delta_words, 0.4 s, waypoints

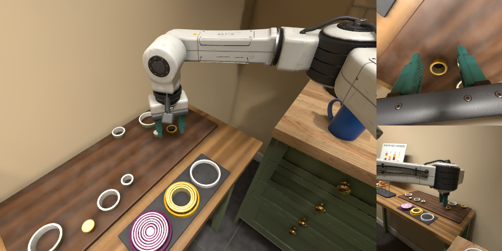R -53 391 391, -1 100 5, -97 0 -26, 55. Base. Camera 459, 0 69 72, 100 0 0

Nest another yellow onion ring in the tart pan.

R left 33 down 4 away 159 tipaway 3 tipleft 1 B500500500
